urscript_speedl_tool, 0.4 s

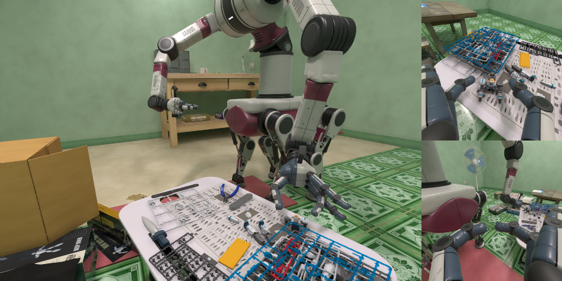R -75 78 957, 88 7 -47, -47 -6 -88, 13, tips 0 -17 128, 23 99 132, 0 13 130, -23 99 132. L 205 285 448, -33 43 -84, -93 1 37, 61, tips 0 41 145, 23 -99 132, 0 -38 147, -23 -99 132. Camera 608, -1 24 97, 100 3 0

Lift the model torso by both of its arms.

speedl(in_tool([0.000, 0.000, 0.000, 0.00, 0.00, 0.00]), a=5) # right
rq_move(226) # right
set_thumb([0.000, 0.000, 0.000]) # right
set_index([0.000, 0.004, -0.003]) # right
set_middle([0.000, 0.000, 0.000]) # right
set_ring([0.000, 0.004, -0.003]) # right
speedl(in_tool([-0.043, 0.000, 0.045, 0.00, -0.01, 0.01]), a=5) # left
rq_move(131) # left
set_thumb([0.000, 0.000, 0.000]) # left
set_index([0.000, -0.003, -0.002]) # left
set_middle([0.000, 0.000, 0.000]) # left
set_ring([0.000, -0.003, -0.002]) # left
